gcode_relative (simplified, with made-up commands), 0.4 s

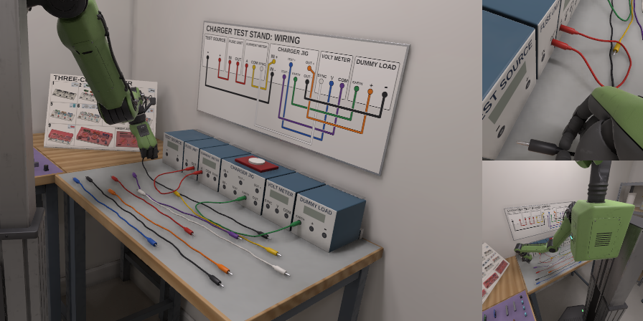R 507 -407 45, 46 -10 -88, -84 -36 -40, 0, tips 17 38 106, 20 54 108, 6 45 65, -10 41 58. Base. Camera -974 -258 536, 90 -30 -31, -29 -95 11

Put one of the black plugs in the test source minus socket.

G91 G1 X8.4 Y-10.9 Z-9.6 A0.4 B0.1 C-1.8 S0.0
M100 (index) 0.7 -1.2 0.2
M100 (ring) 0.0 1.0 -0.9
